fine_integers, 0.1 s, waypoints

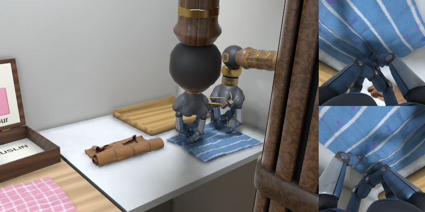R 413 -292 16, 6 0 -100, 100 -1 6, 35, tips 0 -27 175, -25 0 112, 0 27 178, 16 0 148. L 416 -106 17, 6 0 -100, -100 1 -6, 0, tips 0 7 176, -25 0 113, 0 -11 178, 16 0 149. Camera -353 691 516, 72 -62 -32, -64 -77 3
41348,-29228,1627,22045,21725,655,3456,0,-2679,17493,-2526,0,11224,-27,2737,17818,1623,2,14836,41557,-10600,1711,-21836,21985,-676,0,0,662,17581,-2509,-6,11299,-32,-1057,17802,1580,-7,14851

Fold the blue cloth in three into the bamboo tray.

41185,-29200,1312,22086,21754,609,2360,0,-2079,17893,-2565,0,11281,-27,2137,17818,1940,3,14485,41443,-10475,1406,-21775,22131,-508,8,0,411,17442,-2565,-6,11364,-26,-329,17460,1981,-7,14436
